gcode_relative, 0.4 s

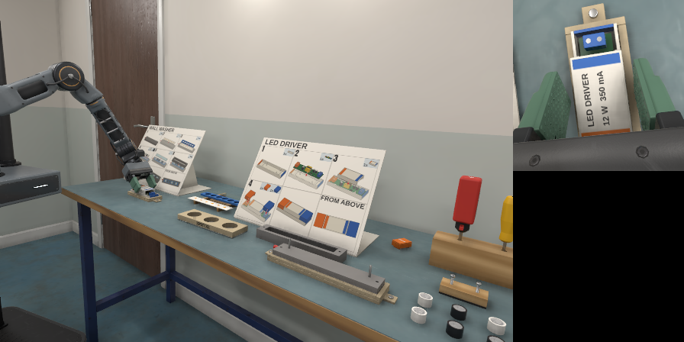R 360 408 44, 67 -22 -71, -31 -95 1, 57. Base. Camera 1179 -550 351, -34 92 -19, 93 35 5

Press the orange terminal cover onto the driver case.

G91 G1 X0.1 Y-0.2 Z16.6 A-0.1 B0.0 C-0.3 S67.2
